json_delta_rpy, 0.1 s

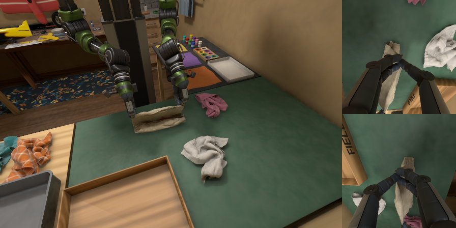R 464 -84 132, 17 0 -98, -98 0 -17, 0, tips 0 -6 145, 12 3 147, -12 3 146. L 464 148 128, 18 0 -98, 97 19 17, 0, tips 0 6 145, 12 -3 146, -12 -4 147. Base. Camera 986 -65 600, -68 21 -70, 32 95 -4

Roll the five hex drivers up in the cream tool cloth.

{"right": {"position": {"x": 7.5, "y": 0.3, "z": -4.8}, "rotation": {"roll": 0.0, "pitch": -0.4, "yaw": 0.2}}, "left": {"position": {"x": 7.9, "y": 0.0, "z": -4.6}, "rotation": {"roll": -0.1, "pitch": -0.5, "yaw": 0.1}}}
